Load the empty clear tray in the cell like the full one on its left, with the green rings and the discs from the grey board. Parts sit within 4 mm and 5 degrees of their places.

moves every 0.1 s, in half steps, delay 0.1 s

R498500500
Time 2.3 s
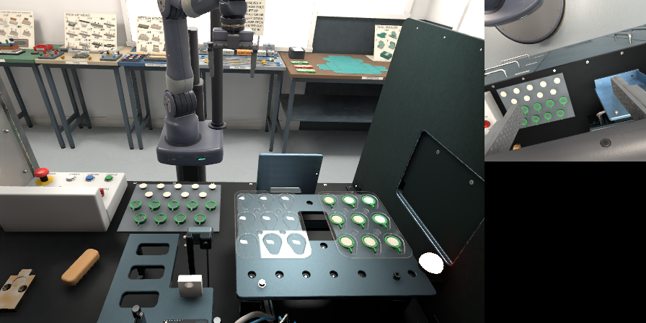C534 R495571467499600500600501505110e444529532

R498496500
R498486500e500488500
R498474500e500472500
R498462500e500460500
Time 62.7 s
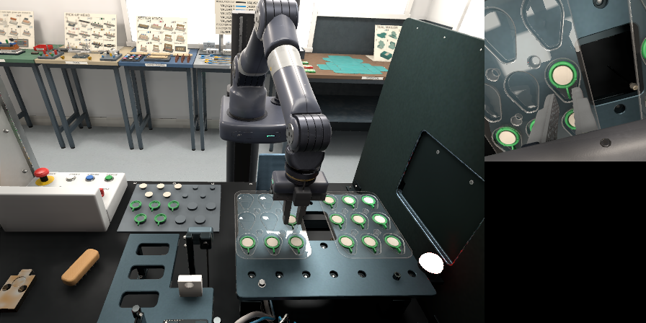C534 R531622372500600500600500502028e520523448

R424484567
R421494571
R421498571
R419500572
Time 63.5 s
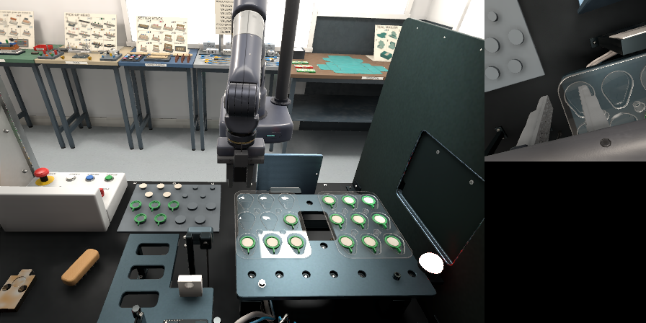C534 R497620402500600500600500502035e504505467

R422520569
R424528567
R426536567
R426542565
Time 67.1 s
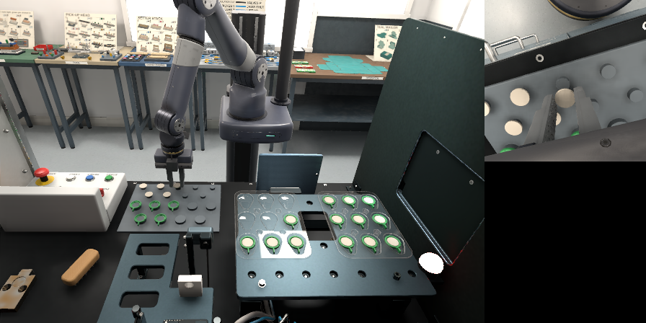C534 R452654438500600500600500502024e472517465

R503496424
R502500438
R501502460
R501500482
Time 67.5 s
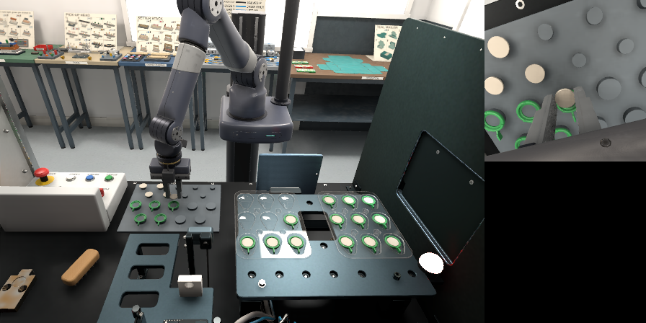C534 R452653422500600500600500502024e475521459

hold
R500498500
hold
R500500500
R500508500
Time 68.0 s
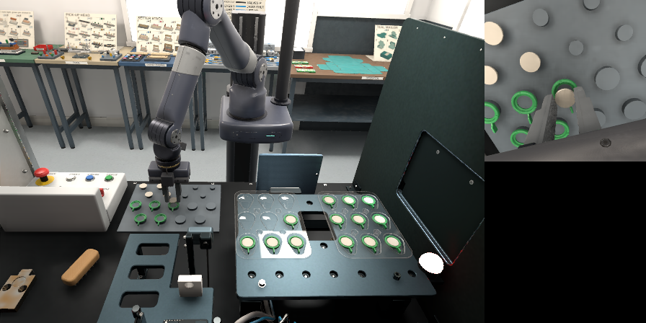C534 R452653420500600500600500502024e475522458

R500516502
R500516502
R500512502
hold
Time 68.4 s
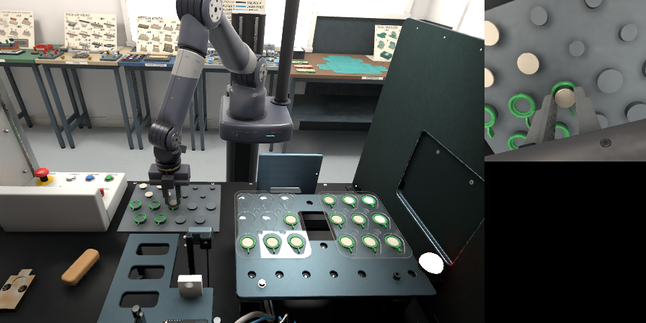C534 R452656420500600500600500502024e474524456

hold
hold
R500500502500500500506
hold
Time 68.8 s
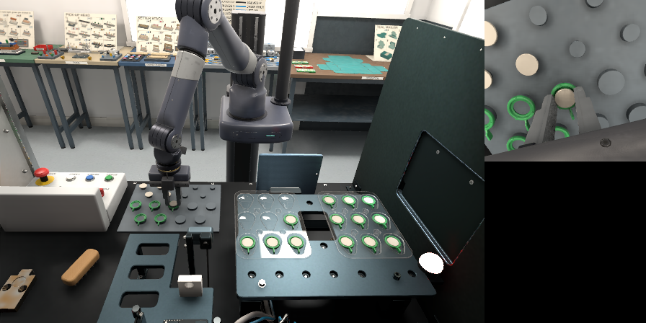C534 R452657420500600500600500502026e474524456

hold
R500498500
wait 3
R501498492498498500496
R501496482498496500487
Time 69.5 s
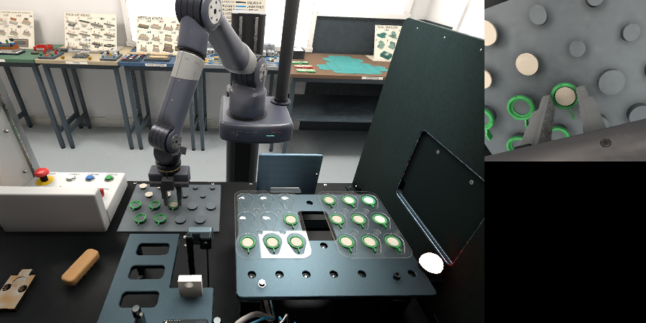C534 R452657420500600500600500502030e474524456

R502496476500494500500
R502500472500494500496
R503502480500496500500
R501500490
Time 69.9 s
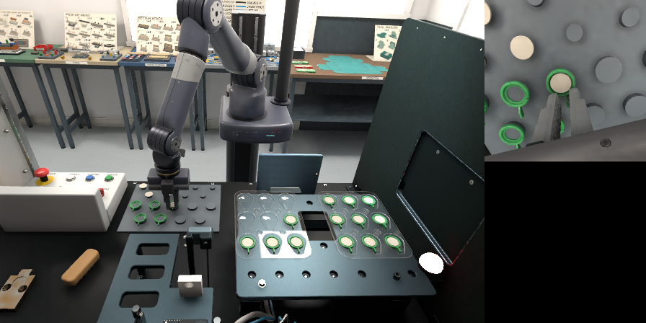C534 R453656415500600500600500506013e475526454

hold
R500498500
R500500500500500500487
hold
